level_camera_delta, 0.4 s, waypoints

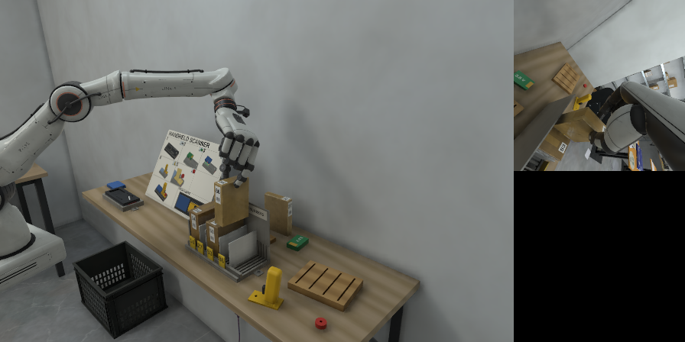R -81 377 963, -29 91 -30, 67 -3 -74, 16, tips 21 42 176, 22 94 178, 9 64 89, -14 61 79, -31 60 72. Base. Camera 643, -1 35 94, 100 3 0

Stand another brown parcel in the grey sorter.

R512502491499500499485t501514497i502486496m500500500r500500500l501500500
